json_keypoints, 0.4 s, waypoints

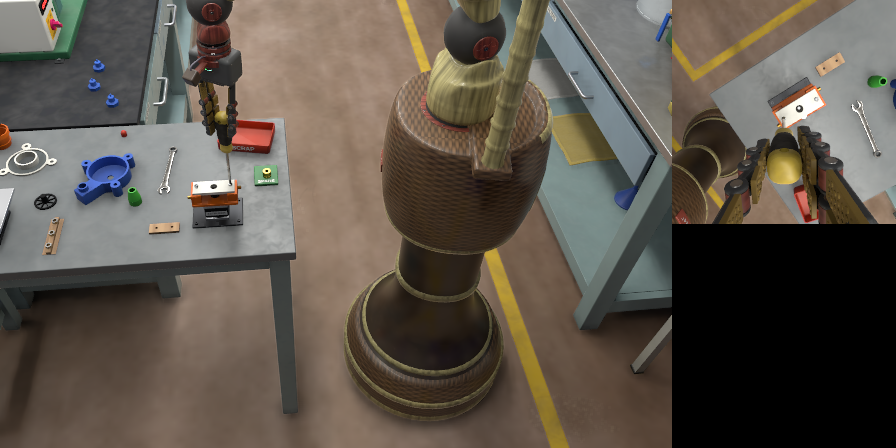R 548 185 1123, 3 2 -100, 95 -30 2, 31. Base. Camera 232 1213 1974, 5 -67 -74, -100 -9 2
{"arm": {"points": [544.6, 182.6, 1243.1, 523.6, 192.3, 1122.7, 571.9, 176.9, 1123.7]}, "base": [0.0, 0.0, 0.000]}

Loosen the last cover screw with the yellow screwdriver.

{"arm": {"points": [542.3, 182.2, 1238.4, 535.3, 177.5, 1118.3, 550.9, 190.5, 1118.6]}, "base": [0.4, -0.1, 0.000]}
